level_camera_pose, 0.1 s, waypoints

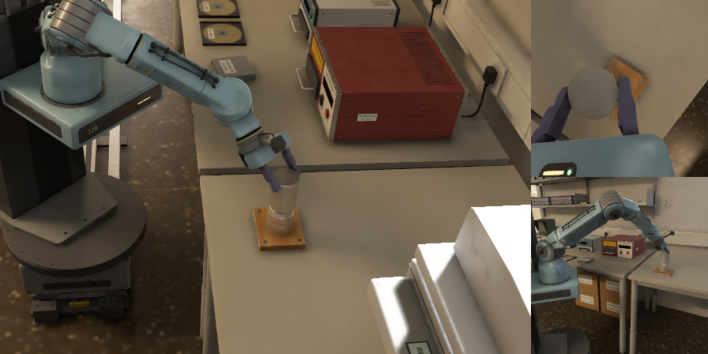R 104 974 1092, 54 72 -43, -63 0 -78, 57. Base. Camera 1130, 5 66 75, 100 -8 0
R526743523554572457437500422057 B500500500

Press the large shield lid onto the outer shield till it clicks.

R526744523554572456437500422047
